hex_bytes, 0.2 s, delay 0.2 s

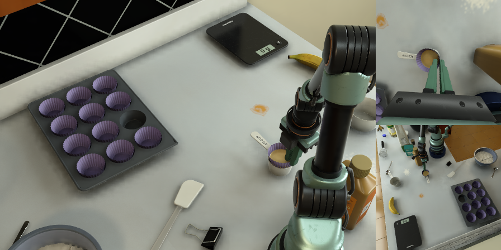R 223 879 705, 2 98 17, 58 13 -80, 6. Camera 948, -1 73 68, 100 2 0

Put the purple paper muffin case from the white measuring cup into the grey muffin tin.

8037FE7EA800800800F60
